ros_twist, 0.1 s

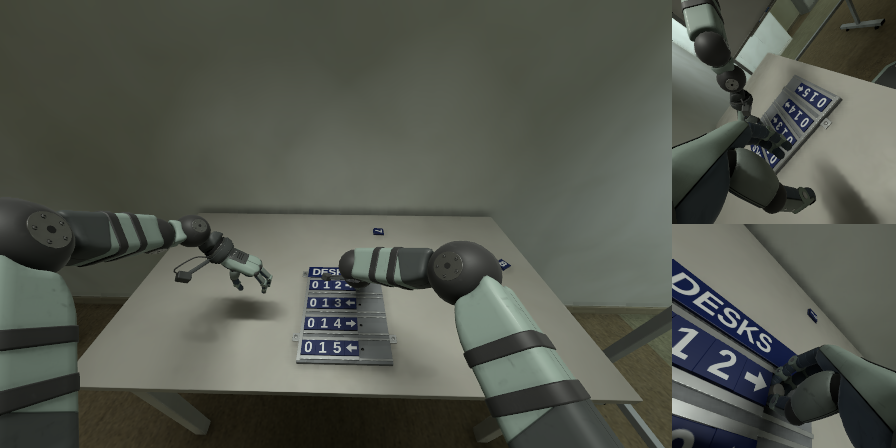R 610 -55 23, 2 1 -100, 95 -32 1, 6, tips 11 30 104, 20 48 105, 3 49 105, -8 36 46. L 507 229 138, 0 0 -100, -1 100 0, 48, tips 13 -9 105, 20 -69 106, 5 -69 105, -8 -34 55. Base. Camera 134 4 643, 79 2 -62, 3 -100 0

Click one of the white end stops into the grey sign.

right_twist: {linear: {x: 0.004, y: 0.000, z: 0.037}, angular: {x: 0.00, y: 0.00, z: 0.00}}
right_gripper: {position: 0.000}
right_thumb: {thumb_x: 0.000, thumb_y: 0.000, thumb_z: 0.000}
right_index: {index_x: 0.000, index_y: 0.000, index_z: 0.000}
right_middle: {middle_x: 0.000, middle_y: 0.000, middle_z: 0.000}
right_ring: {ring_x: 0.000, ring_y: 0.000, ring_z: 0.000}
left_twist: {linear: {x: 0.004, y: 0.000, z: -0.002}, angular: {x: 0.00, y: 0.00, z: 0.00}}
left_gripper: {position: 0.048}
left_thumb: {thumb_x: 0.000, thumb_y: 0.000, thumb_z: 0.000}
left_index: {index_x: 0.000, index_y: 0.000, index_z: 0.000}
left_middle: {middle_x: 0.000, middle_y: 0.000, middle_z: 0.000}
left_ring: {ring_x: 0.000, ring_y: 0.000, ring_z: 0.000}
cmd_vel: {linear: {x: 0.000, y: 0.000}, angular: {z: 0.00}}
